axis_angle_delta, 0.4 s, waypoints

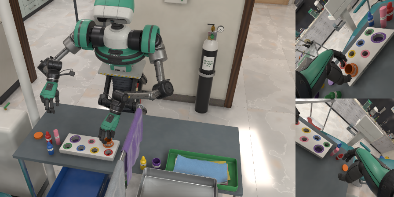R 519 -216 160, 0 0 -100, 100 0 0, 47, tips 15 16 125, 24 78 125, 6 78 125, -10 40 66, -21 39 59. L 593 92 77, 1 0 -100, -94 34 -1, 47, tips 15 -15 124, 24 -77 125, 6 -78 125, -10 -40 66, -22 -39 60. Base. Camera 1620 497 1115, -79 -16 -59, -20 98 1

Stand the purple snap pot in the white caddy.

right position: -0.4 -0.9 0.0; gripper: 4.7; thumb: 0.0 0.1 0.0; index: 0.0 0.0 0.0; middle: 0.0 0.0 0.0; ring: 0.0 0.1 0.0; little: 0.0 0.0 0.0
left position: 0.9 2.2 3.0; rotation: -0.01 -0.01 1.00 2.7; gripper: 4.9; thumb: 0.0 0.0 0.0; index: 0.0 -0.1 0.0; middle: 0.0 -0.1 0.0; ring: 0.0 0.0 0.0; little: 0.0 0.0 0.0
base: 0.0 0.0 0.0
